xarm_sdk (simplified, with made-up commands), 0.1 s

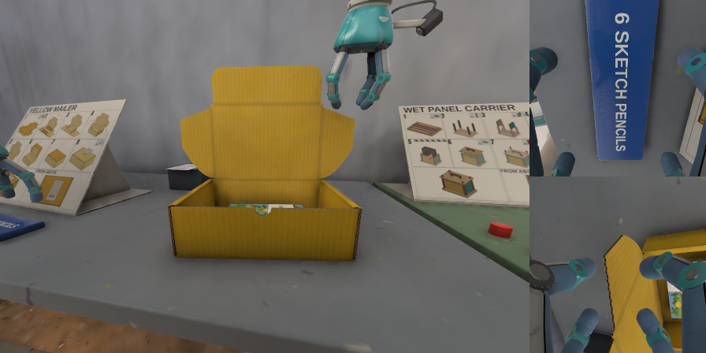R 525 -160 234, 30 -2 -95, -46 87 -16, 50, tips 0 -32 123, 31 0 123, 0 32 123, -32 0 123. L 473 508 52, 0 -1 -100, 87 50 0, 115, tips 0 64 123, 64 0 123, 0 -64 123, -64 0 123. Base. Head 0 12. Camera 172 0 163, 98 0 -21, 0 -100 0
right.set_servo_cartesian([525.3, -159.6, 234.3, -170.3, 14.9, -149.6])
right.set_gripper_position(338)
right.move_thumb(0.0, -31.7, 123.4)
right.move_index(31.3, 0.0, 123.4)
right.move_middle(0.0, 31.8, 123.3)
right.move_ring(-31.7, 0.0, 123.3)
left.set_servo_cartesian([472.7, 507.5, 51.8, -179.7, 0.5, 119.7])
left.set_gripper_position(774)
left.move_thumb(0.0, 64.1, 123.0)
left.move_index(64.3, 0.0, 123.0)
left.move_middle(0.0, -64.2, 123.1)
left.move_ring(-64.0, 0.0, 123.1)
base.move(0.0, 0.0, 0.0)
head.move(-0.1, 11.9)

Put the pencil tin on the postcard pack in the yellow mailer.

right.set_servo_cartesian([541.7, -162.5, 234.9, -166.5, 13.9, -136.7])
right.set_gripper_position(336)
right.move_thumb(0.0, -31.8, 123.4)
right.move_index(31.4, 0.0, 123.4)
right.move_middle(0.0, 31.3, 123.3)
right.move_ring(-32.1, 0.0, 123.3)
left.set_servo_cartesian([472.8, 506.0, 52.5, -179.5, 0.4, 119.6])
left.set_gripper_position(776)
left.move_thumb(0.0, 64.2, 122.9)
left.move_index(64.7, 0.0, 122.9)
left.move_middle(0.0, -64.6, 123.0)
left.move_ring(-64.4, 0.0, 123.0)
base.move(-0.2, 0.0, 0.0)
